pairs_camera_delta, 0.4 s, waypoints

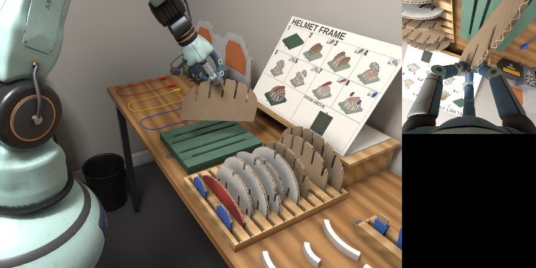R 46 -155 963, 53 67 52, -20 -49 85, 1, tips 0 -11 146, 4 4 145, -6 4 145. Base. Camera 587, -1 -85 -53

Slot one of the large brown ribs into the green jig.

position x=-41 y=+21 z=+51 rotation rx=+0.4 ry=-12.9 rz=-7.5 grip=+27 thumb thumb_x=+0 thumb_y=+25 thumb_z=-17 index index_x=-27 index_y=-18 index_z=-27 middle middle_x=+28 middle_y=-17 middle_z=-25 | base forward=+0 left=-1 turn_left=+0.0
